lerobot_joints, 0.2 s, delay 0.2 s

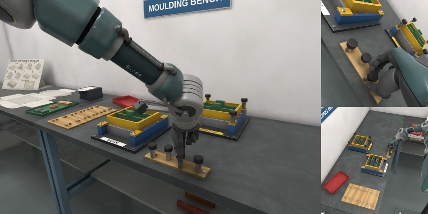R joints 19 83 -58 61 155 -42 -93, 389 -589 51, 0 0 -100, 88 47 0, 24, tips 14 24 124, 24 62 126, 6 65 125, -10 40 66, -21 39 60. Torso joints 790. Base. Camera -40 -820 347, 79 54 -30, 56 -83 -3
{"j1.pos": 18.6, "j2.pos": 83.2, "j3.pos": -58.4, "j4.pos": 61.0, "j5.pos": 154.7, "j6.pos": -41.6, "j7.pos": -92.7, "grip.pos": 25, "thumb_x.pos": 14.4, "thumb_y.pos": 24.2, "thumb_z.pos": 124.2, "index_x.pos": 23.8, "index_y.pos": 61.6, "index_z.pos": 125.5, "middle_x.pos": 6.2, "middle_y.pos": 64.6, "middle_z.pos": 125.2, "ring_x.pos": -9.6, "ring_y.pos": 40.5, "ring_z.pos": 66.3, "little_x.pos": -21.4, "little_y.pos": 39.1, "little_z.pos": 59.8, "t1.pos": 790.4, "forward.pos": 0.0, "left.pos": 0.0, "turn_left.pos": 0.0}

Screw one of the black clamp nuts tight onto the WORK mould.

{"j1.pos": 18.6, "j2.pos": 87.6, "j3.pos": -57.6, "j4.pos": 65.6, "j5.pos": 154.9, "j6.pos": -41.9, "j7.pos": -90.6, "grip.pos": 7, "thumb_x.pos": 16.8, "thumb_y.pos": 40.1, "thumb_z.pos": 121.1, "index_x.pos": 22.5, "index_y.pos": 56.0, "index_z.pos": 122.9, "middle_x.pos": 6.4, "middle_y.pos": 56.5, "middle_z.pos": 122.2, "ring_x.pos": -9.6, "ring_y.pos": 40.5, "ring_z.pos": 61.0, "little_x.pos": -20.4, "little_y.pos": 40.2, "little_z.pos": 55.1, "t1.pos": 790.4, "forward.pos": 0.0, "left.pos": 0.0, "turn_left.pos": 0.0}
